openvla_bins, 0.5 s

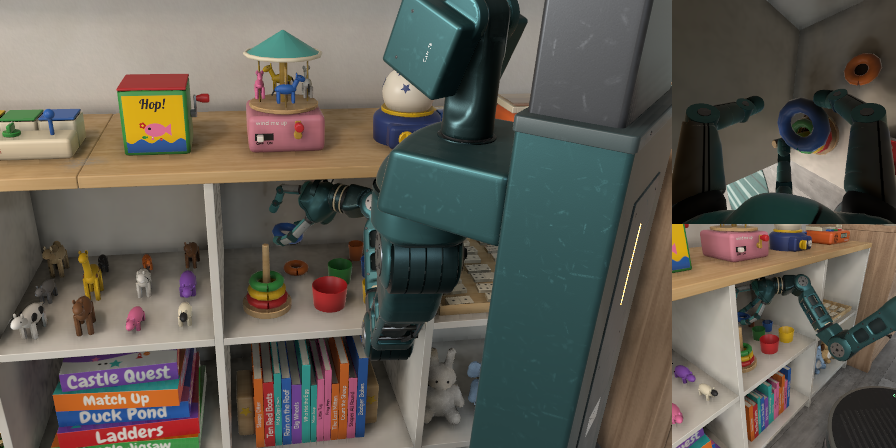R -117 -4 1406, -72 38 58, 52 85 9, 70, tips 0 -35 150, 41 24 152, -41 24 152. Camera 1208, 2 -91 -42

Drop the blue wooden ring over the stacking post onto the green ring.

97 131 88 133 131 139 95 128 128 128 128 128 128 128 128 128
